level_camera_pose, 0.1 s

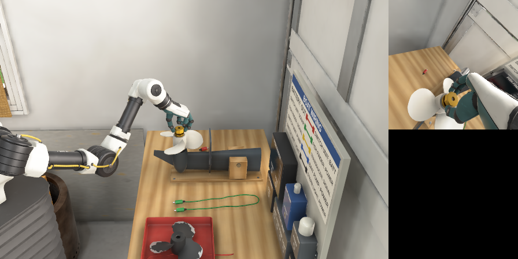R -66 827 1340, -1 100 1, 95 1 33, 30, tips 15 25 124, 24 70 125, 7 71 125, -10 42 56, -22 41 51. Base. Camera 1872, 0 53 85, 100 1 0
R484707585499600501595501533030t500500500i500500500m500500500r500500500l500500500 B500500500

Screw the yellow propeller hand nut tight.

R484707584499600500597501478015t502527491i497485496m499485495r499502499l501500500
